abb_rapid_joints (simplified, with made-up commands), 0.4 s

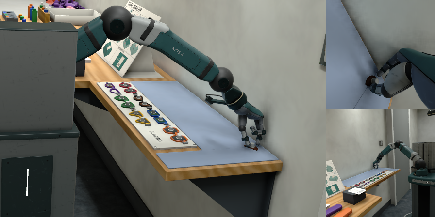R joints 104 45 75 17 -29, -121 -702 18, -32 -8 -94, 15 -99 4, 12, tips 15 28 124, 15 66 125, 6 43 74. Torso joints 485. Base. Camera -1481 192 653, 87 -37 -33, -35 -93 11
MoveAbsJ [104.2,45.0,74.7,17.2,-29.3], v10, fine, tool0;
g_MoveTo 12.0;
Set_thumb [15.4,27.5,124.1];
Set_index [15.3,65.8,125.3];
Set_middle [6.5,43.3,73.6];
Set_torso [485.0];
Set_base [0.0,0.0,0.0];

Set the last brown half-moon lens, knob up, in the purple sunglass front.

MoveAbsJ [104.2,45.1,74.9,16.9,-29.3], v10, fine, tool0;
g_MoveTo 2.2;
Set_thumb [14.5,34.0,124.1];
Set_index [15.4,57.9,125.3];
Set_middle [6.4,43.4,73.9];
Set_base [0.1,0.0,0.0];
